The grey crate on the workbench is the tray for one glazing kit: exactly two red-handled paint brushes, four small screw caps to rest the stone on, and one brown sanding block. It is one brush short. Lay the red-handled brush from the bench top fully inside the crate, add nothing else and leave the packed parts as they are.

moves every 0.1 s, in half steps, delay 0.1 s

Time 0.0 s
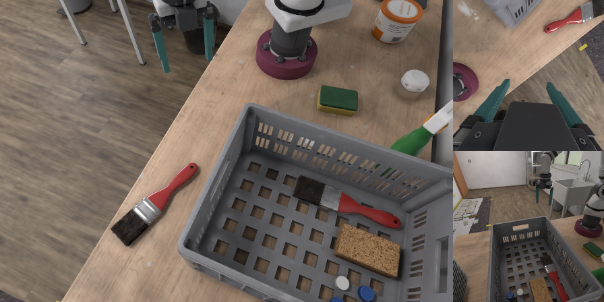C560 R481607363500600500408500462080

hold
R497504488500502500500
R489510466500504500500
R481516445499514502500
R477520430496526503500
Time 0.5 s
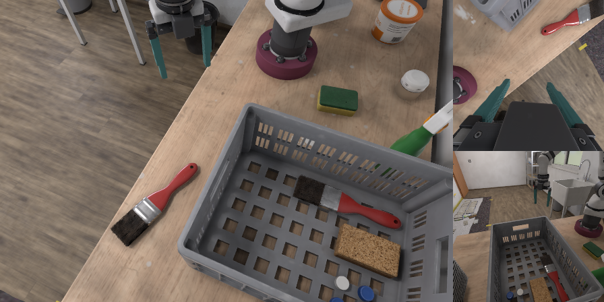C560 R480608359500600500407500464080

R476522425495534502500
R477520427496538500500
R478520433497540501500
R479520435496540503500
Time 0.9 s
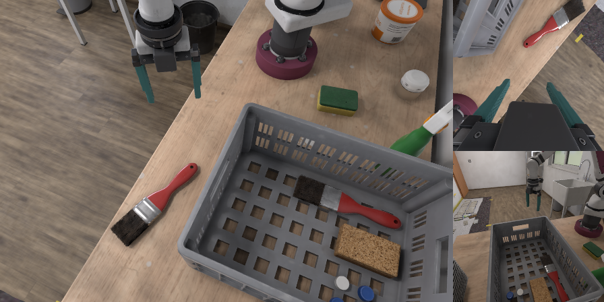C560 R475612344499600499401499488080

R478522434495538502500
R478522434495538502500
R479522435495540502500
R479522435495540502500
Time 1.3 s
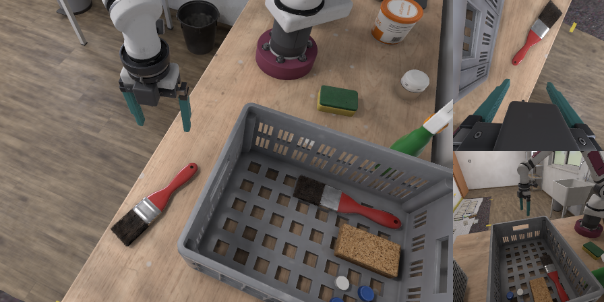C560 R471617330498600498401498517080

R479524435495540502500
R479526435496540500500
R478528434496538500500
R479530437495538502500
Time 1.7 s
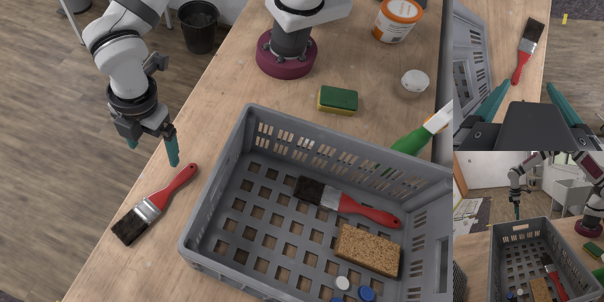C560 R466622317497600497410499545080

R478538434495536502500
R477548430493530501500
R481548442495520502500
R487538465
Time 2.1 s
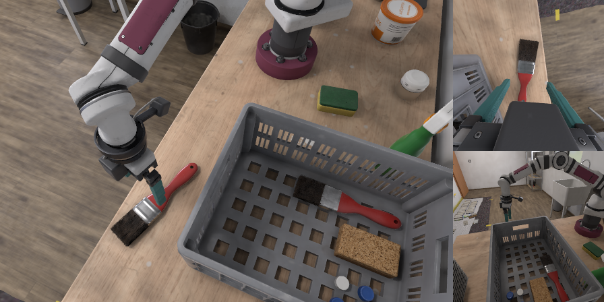C560 R462631303496600496423500564080

R494524484
hold
R499502497
hold
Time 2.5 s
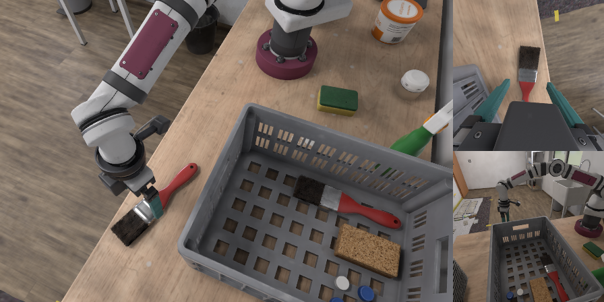C560 R461635300495600495425500566080

hold
R501516498
R502538496
R502554496
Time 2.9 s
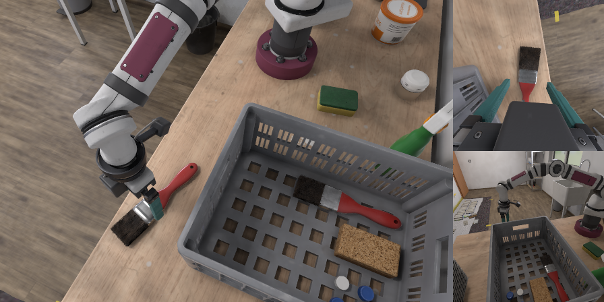C560 R461638300495600495425500566080

R501558498500500500460
R501548498498500499460
R501528498498500499460
R500512500500500500460
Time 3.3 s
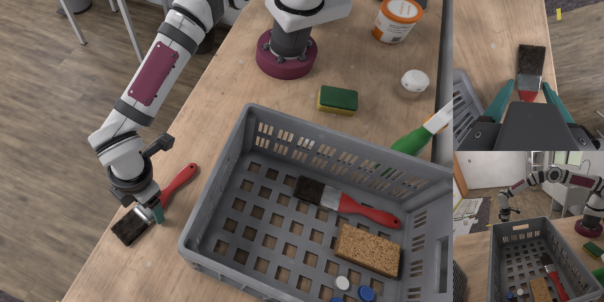C560 R461648299496600495425500566054

R500506500500500500460
R500504500500500500490
R500504500500500500490
R500504500499500502490
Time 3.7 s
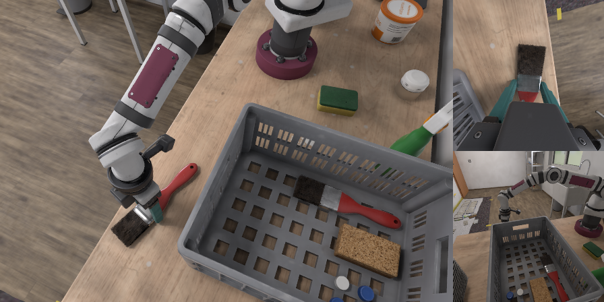C560 R461648299496600495425500566050

hold
R500506500500500500500
hold
hold
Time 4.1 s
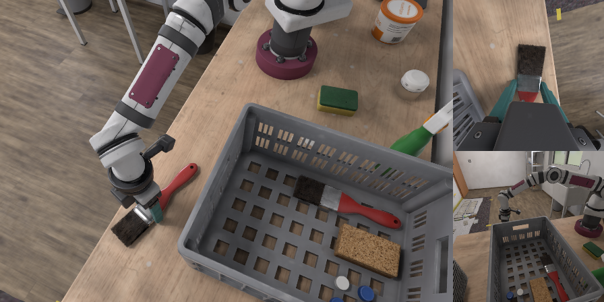C560 R461648299496600495425500566050

R500484500
R502460501
R512430499
R521410497
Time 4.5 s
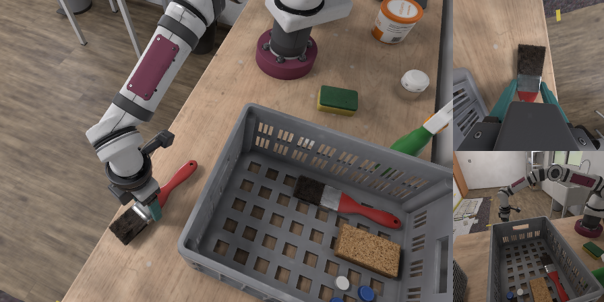C560 R461643299495600494425500566050

R533402496501496498500
R540400494501492498500
R545402494503484499500
R547406493503476499500
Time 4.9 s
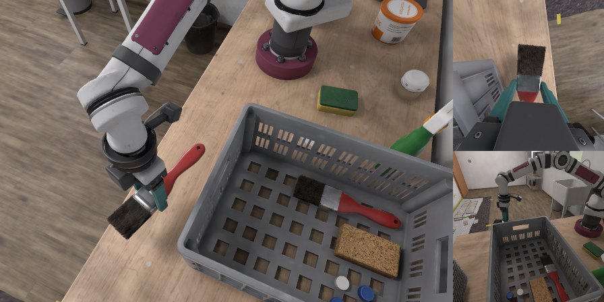C560 R468623298495600494422500563050

R543410493503468499500
R541416493503466499500
R536434495501472498500
R530454496500480500500
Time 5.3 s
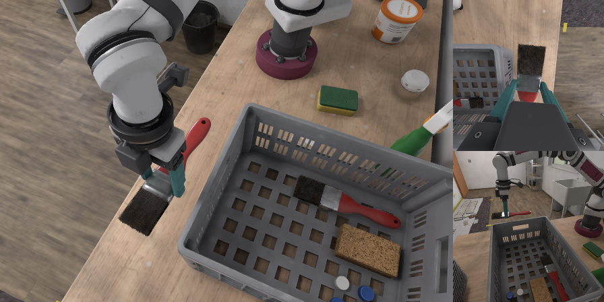C560 R477604296496600494410499544050

R519478498500488500500
R507492499
hold
hold
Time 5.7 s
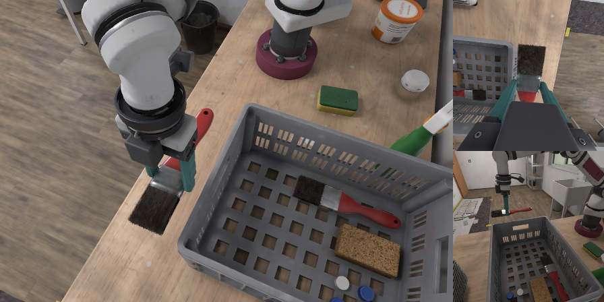C560 R480600296497600494407499537050

R517490497500492500500
R538480494500482500500
R564480490503474499500
R583486488501468498500
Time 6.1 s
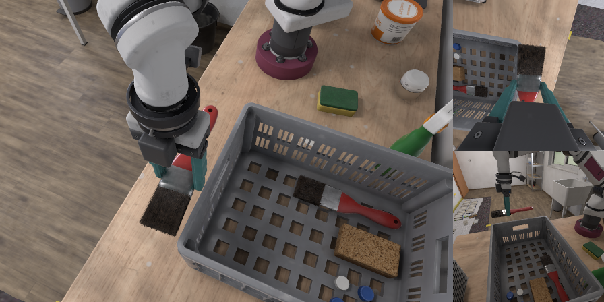C560 R486598295497600494404499529050

R594492487501464498500
R600498485501462498500
R598500484501462498500
R598502484499462497500
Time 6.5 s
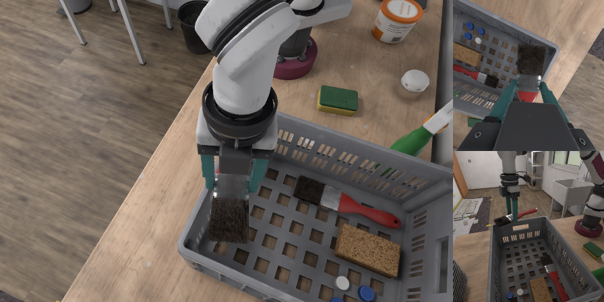C560 R506596292499600494400499503050

R598514484498466499500
R593532486498472499500
R563564492499482497500
R531594495501490498500
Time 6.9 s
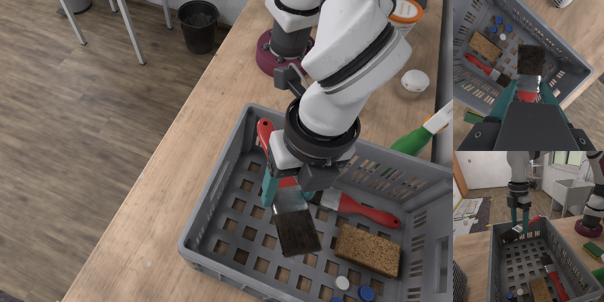C560 R525601288501600493402499480050

R510608498
R502610501
R497610501498502499500
R497608501
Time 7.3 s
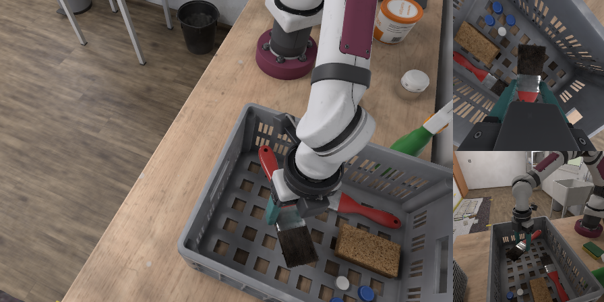C560 R528624288501600494403500477050

R498596499
R498578499
R497554501
R497532501
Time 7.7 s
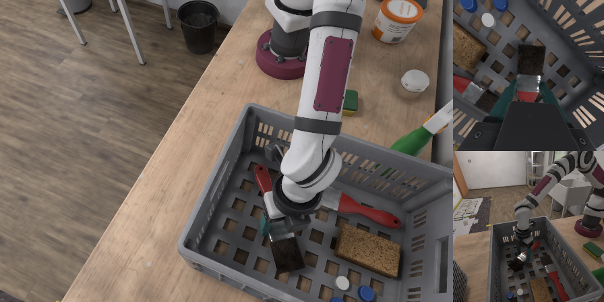C560 R528643288502600494402500478050

R498514499
R498504499
hold
hold
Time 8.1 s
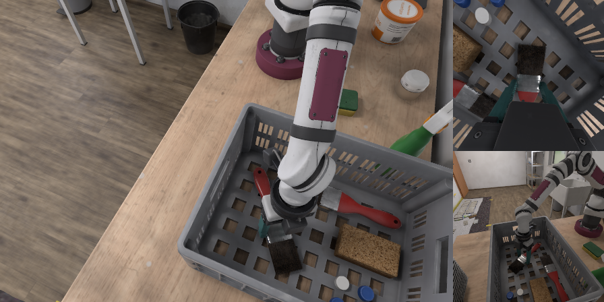C560 R527645288502600493402500478050

R500502500500500500530
hold
hold
R500500500
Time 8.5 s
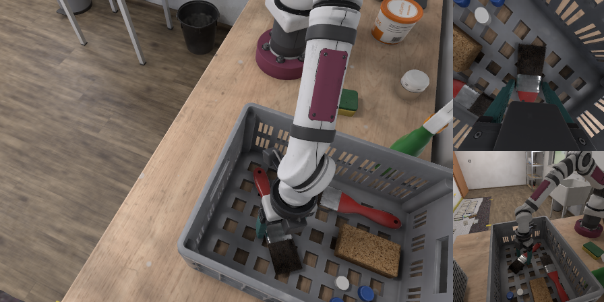C560 R527646288502600493402500478067

hold
hold
R500490500
R500472500
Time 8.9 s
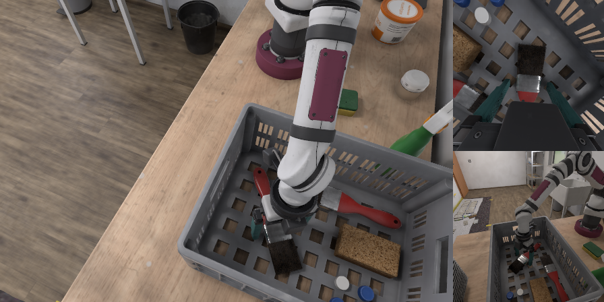C560 R527645288502600493402500478080

R501448503
R500426504
R502410510
R503402517
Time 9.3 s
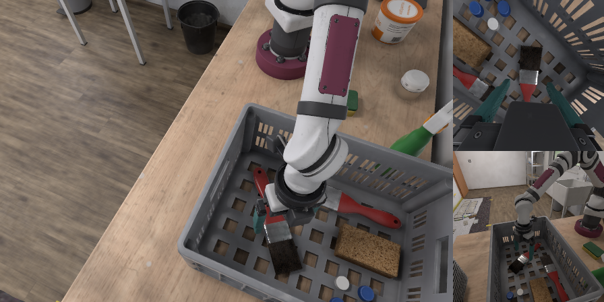C560 R527633289502600493402500478080

R504402524
R504404530
R504406535
R505408537
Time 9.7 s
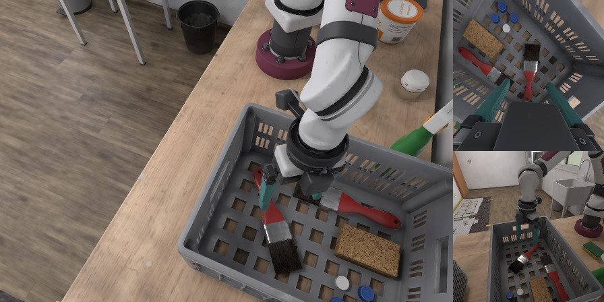C560 R528612294501600492402500478080

R504422533
R502442523
R502464514
R501484507
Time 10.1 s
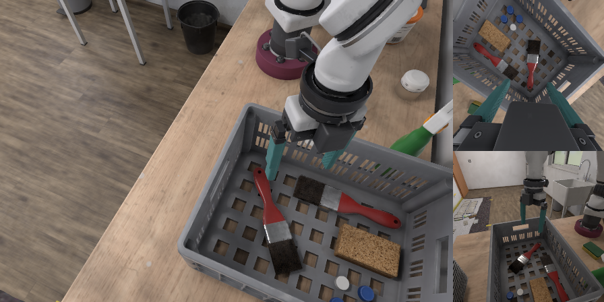C560 R529597300501600492402500478080

hold
R500500500
hold
hold
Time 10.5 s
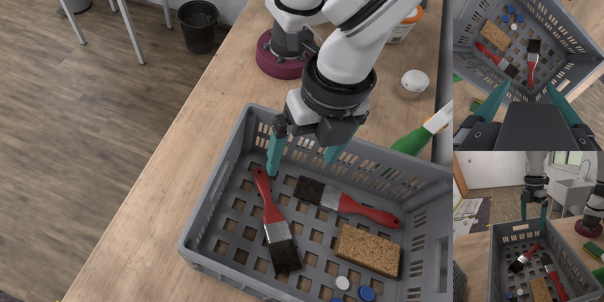C560 R529596301502600493402500478080

hold
hold
hold
hold
